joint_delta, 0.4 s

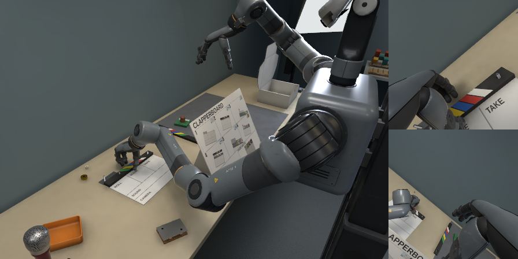R joints 78 71 -32 116 -99 103 -123, 458 -124 433, 0 0 -100, 100 0 0, 96, tips 17 -13 122, 29 106 123, 6 107 125, -18 107 121. L joints 39 13 -35 68 9 -62 39, 707 79 23, 2 1 -100, -100 5 -2, 39, tips 17 -18 124, 26 -74 125, 6 -74 125, -13 -40 67. Torso joints 682. Base. Camera 52 779 711, 41 -77 -49, -87 -49 4

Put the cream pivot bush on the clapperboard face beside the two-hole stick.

L504503506518504480495499t500499500i500500500m500500500r500499500
